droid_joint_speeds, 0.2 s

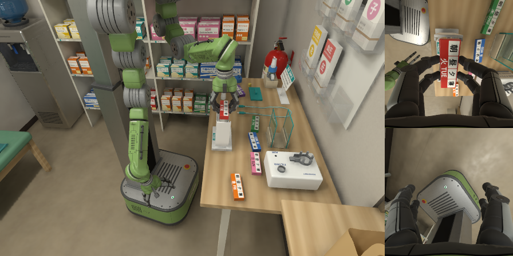R joints 74 -23 16 52 34 -66 61, 160 -272 516, 17 23 -96, -58 -76 -29, 126, tips 18 -74 147, 18 74 147, -18 74 147, -18 -74 147. L joints -38 -19 77 56 56 -145 -71, 408 -48 943, 5 1 -100, 97 24 5, 30, tips 18 24 146, 18 -23 146, -18 -23 146, -18 23 146. Torso joints 739. Base. Camera 559 -811 1508, -27 70 -66, 94 34 -3

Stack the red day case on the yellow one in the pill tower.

[0.00, 0.00, 0.00, 0.00, 0.00, 0.00, 0.00, 0.00, 0.000, 0.000, 0.000, 0.000, 0.000, 0.000, 0.000, 0.000, 0.000, 0.000, 0.000, 0.000, 0.00, 0.04, -0.14, 0.03, -0.10, 0.13, -0.05, 0.88, 0.000, 0.000, 0.000, 0.000, 0.000, 0.000, 0.000, 0.000, 0.000, 0.000, 0.000, 0.000, 0.000, 0.000, 0.000, 0.00]
